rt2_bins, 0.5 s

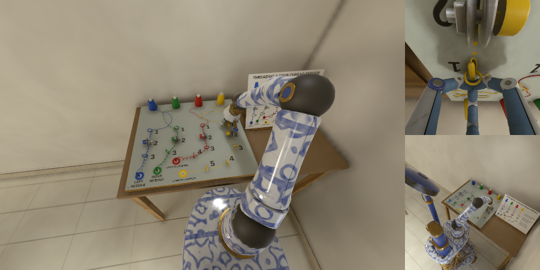R 610 -73 801, 46 4 -89, 39 89 24, 0, tips 0 -7 133, 7 4 133, -6 4 132. Base. Head -6 51. Camera 15 142 1426, 62 -7 -78, -11 -99 0

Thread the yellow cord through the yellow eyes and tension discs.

0 129 128 132 128 129 114 255 128 128 128 128 128 128 128 128 128 128 128 128 128 128
